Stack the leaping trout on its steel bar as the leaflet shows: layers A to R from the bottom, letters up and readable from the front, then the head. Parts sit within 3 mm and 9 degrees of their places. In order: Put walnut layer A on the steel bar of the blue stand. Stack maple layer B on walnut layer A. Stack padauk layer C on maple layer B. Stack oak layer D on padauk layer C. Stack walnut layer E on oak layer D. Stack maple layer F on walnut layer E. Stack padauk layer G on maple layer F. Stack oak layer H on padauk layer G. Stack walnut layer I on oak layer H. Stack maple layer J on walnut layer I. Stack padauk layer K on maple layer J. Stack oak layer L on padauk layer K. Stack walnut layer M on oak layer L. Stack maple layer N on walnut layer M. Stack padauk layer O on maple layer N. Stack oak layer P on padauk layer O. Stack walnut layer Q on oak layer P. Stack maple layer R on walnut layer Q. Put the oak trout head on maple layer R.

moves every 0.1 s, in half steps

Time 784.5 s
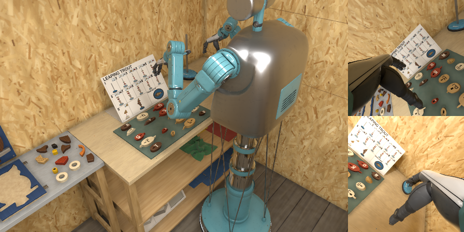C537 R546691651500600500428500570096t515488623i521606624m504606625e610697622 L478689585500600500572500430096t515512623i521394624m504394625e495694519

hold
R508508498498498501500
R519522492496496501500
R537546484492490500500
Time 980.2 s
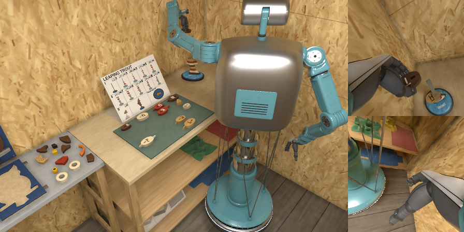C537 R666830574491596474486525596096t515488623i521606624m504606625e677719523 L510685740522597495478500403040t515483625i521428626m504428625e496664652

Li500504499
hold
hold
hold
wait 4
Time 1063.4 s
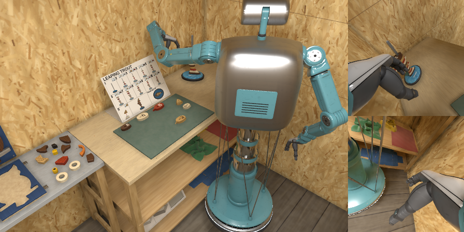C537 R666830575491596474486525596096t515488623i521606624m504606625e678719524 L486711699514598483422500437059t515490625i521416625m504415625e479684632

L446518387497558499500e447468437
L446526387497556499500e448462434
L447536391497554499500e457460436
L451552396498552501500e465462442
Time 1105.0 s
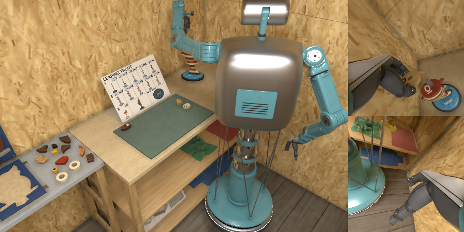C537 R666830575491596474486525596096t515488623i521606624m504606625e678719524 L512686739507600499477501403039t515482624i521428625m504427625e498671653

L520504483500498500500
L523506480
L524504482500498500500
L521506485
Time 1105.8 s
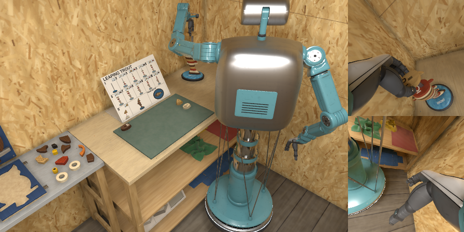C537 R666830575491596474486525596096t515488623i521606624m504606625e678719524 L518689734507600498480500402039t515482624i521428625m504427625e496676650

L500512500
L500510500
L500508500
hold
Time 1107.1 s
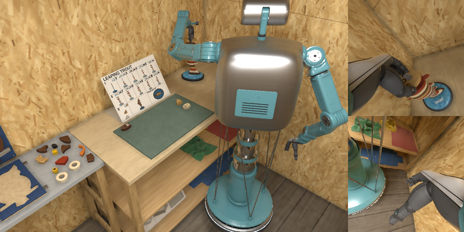C537 R666830575491596474486525596096t515488623i521606624m504606625e678719524 L518702734507600499480500402039t516482624i521429625m504428625e494682648

L498540501
L500520500
L500506500
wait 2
Lt500496500i500502500m500501500
L500500500t499500500i500500501m500500501
Lt500501500i500499500m500499500
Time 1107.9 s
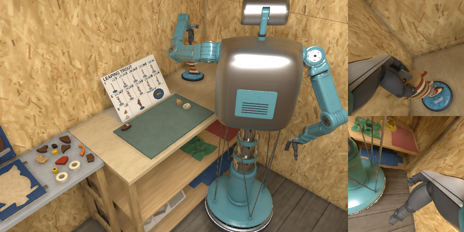C537 R666830575491596474486525596096t515488623i521606624m504606625e678719524 L518705734507600499480500402041t516483624i521427626m504427626e494685646

Lt500502500i500499500m500498500
L494496502t500502500i500498499m500497499
L487488504t500503500i500497500m500497500
L475476506t500505500i500492500m500493500
L463466507t500503500
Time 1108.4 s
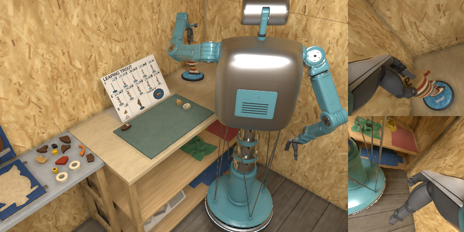C537 R666830575491596474486525596096t515488623i521606624m504606625e678719524 L516703734507600499480500402048t515487625i522423626m504423625e494683647

L456462507t500501500
L461462508
L471472507
L480482504
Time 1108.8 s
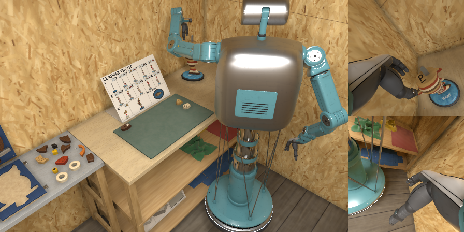C537 R666830575491596474486525596096t515488623i521606624m504606625e678719524 L508696736507600499480500402054t515488624i522419626m504419625e493677649

hold
hold
L500500500
hold
hold
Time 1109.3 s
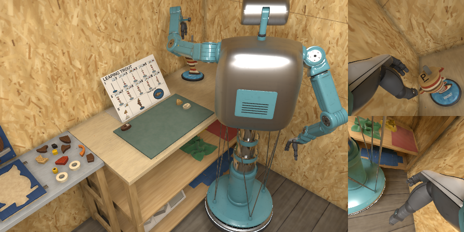C537 R666830575491596474486525596096t515488623i521606624m504606625e678719524 L506694736507600499480500402054t515488624i522419626m504419625e493676649

B494504503
B483512509
B471520514
B462526518
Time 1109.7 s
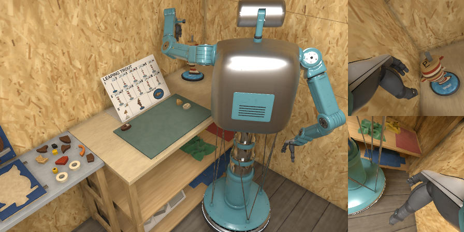C537 R658830570491596473483525595096t515488623i521606624m504606625e673719520 L493694726507600499483500402054t515488624i522419626m504419625e485676641

B456530521
B452532523
B452532524
B455530522
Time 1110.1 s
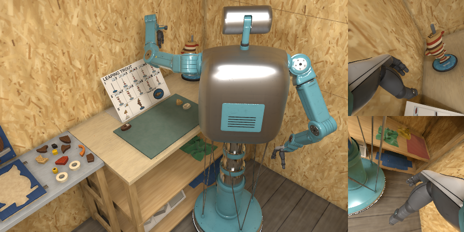C537 R639829557494596473476525594096t515488623i521606624m504606625e658719509 L463694700507600500490500401054t515488624i522419626m504419625e463676616

B462526519
B471520514
B482513509
B493505504
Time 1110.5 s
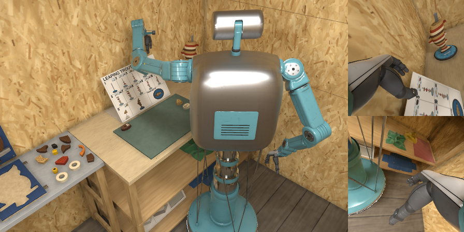C537 R629829549495596473472525593096t515488623i521606624m504606625e649719500 L448694685507600500494501400054t515488624i522419626m504419625e448676598

hold
hold
hold
hold
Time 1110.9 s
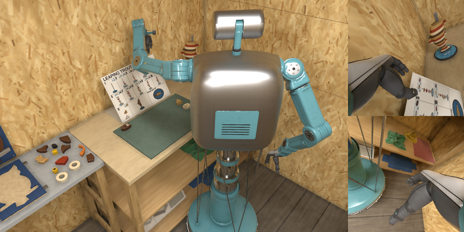C537 R630830550495596473472525593096t515488623i521606624m504606625e649719500 L449694687507600500494500400054t515488624i522419626m504419625e449676598

hold
L501500502
hold
hold
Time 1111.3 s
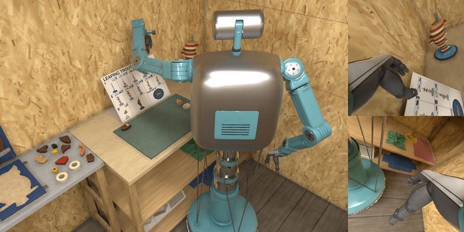C537 R630830549495596473472525593096t515488623i521606624m504606625e649719500 L449694686507600500494500400054t515488624i522419626m504419625e449676598

hold
L496508489500508500500
L491520471500520500500
L481538445500538500500
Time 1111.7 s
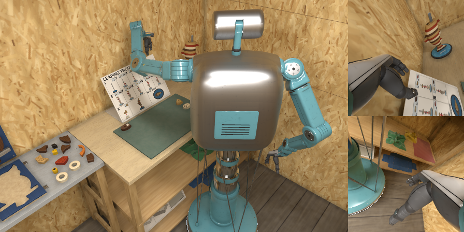C537 R629830549495596473472525593096t515488623i521606624m504606625e649719500 L448697682507600499483500401054t515488624i522419626m504419625e447678596

L476552424500552500500
L472562410500562500500
L470568404499566498500
L470568403497568499500
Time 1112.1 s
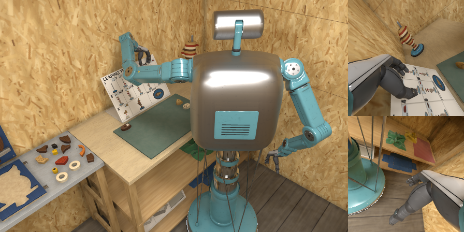C537 R629830549495596473472525593096t515488623i521606624m504606625e649719500 L441711663506600497442501418054t515488624i522419626m504419625e438684583

L469568401497568499500
L471568400497570499500
L471570400497570499500
L470568403500568500500
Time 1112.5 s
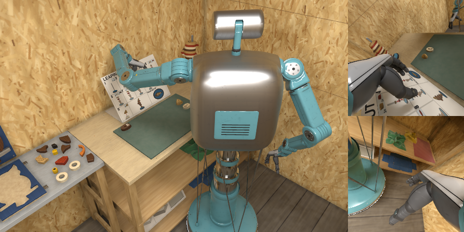C537 R629830549495596473472525593096t515488623i521606624m504606625e649719500 L436723645503600494413500451054t515488624i522419626m504419625e434686574

L471570400500568500500
L471568400498568501500
L471568400497568499500
L469568401498568501500e485492473
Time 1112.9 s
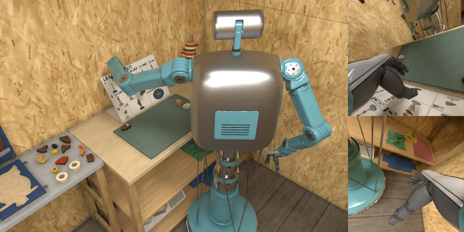C537 R629830549495596473472525593096t515488623i521606624m504606625e649719500 L428740622500600494400500505054t515488624i522419626m504419625e432688567

L470568403498568501500e486488469
L473564406498564501500e487492471
L475558413498560501500
L477550419498554501500
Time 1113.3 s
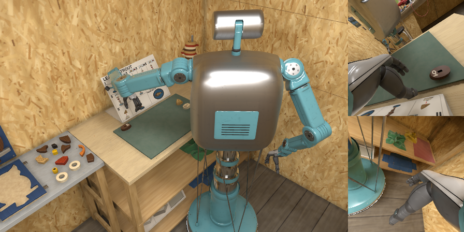C537 R629830549495596473472525593096t515488623i521606624m504606625e649719500 L422753602497600494413500549054t515488624i522419626m504419625e429686560

L479544427498548501500
L485532444500536500500
L489520464500524500500
L495510483
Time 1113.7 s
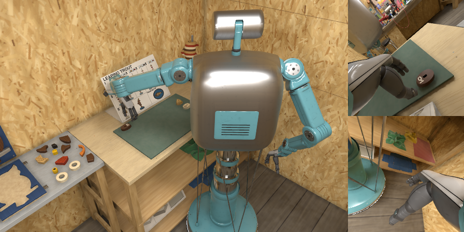C537 R629830549495596473472525593096t515488623i521606624m504606625e649719500 L419759592495600495427500568054t515488624i522419626m504419625e427683554

hold
hold
L500500500500500500500
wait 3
L494504495
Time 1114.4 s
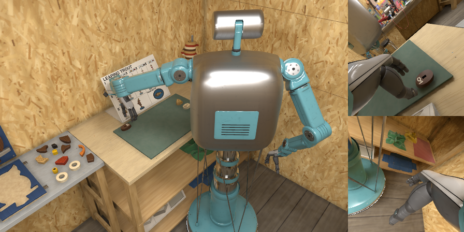C537 R629830549495596473472525593096t515488623i521606624m504606625e649719500 L419759591495600495427500568054t515488624i522419626m504419625e427683554

L490512488
L484522482
L480530477500502500500
L480532477
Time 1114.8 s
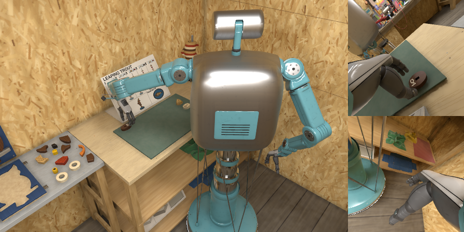C537 R629830549495596473472525593096t515488623i521606624m504606625e649719500 L416763588495600495427500569054t515488624i522419626m504419625e428685554

L486530481
L491528490
L494526494
L497518497
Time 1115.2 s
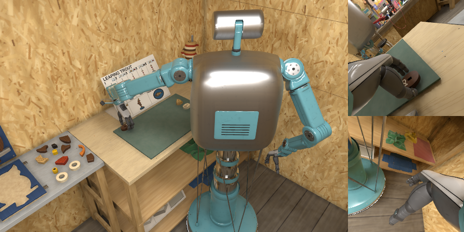C537 R629830549495596473472525593096t515488623i521606624m504606625e649719500 L413770585495600495427500569054t515488624i522419626m504419625e429689554

L497512497
hold
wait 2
L498502501t500494500i500505500m500504501
L498500501
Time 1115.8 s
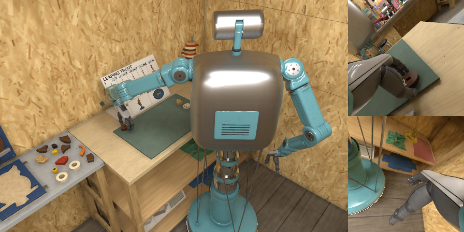C537 R629830549495596473472525593096t515488623i521606624m504606625e649719500 L413771585496600495427500569054t515488624i522419626m504419625e430689554

L498500501t500494500i500505500
Lt500496500i500506500m500505500
Lt500496500i500506500m500505500
Lt500496500i500506500m500505500
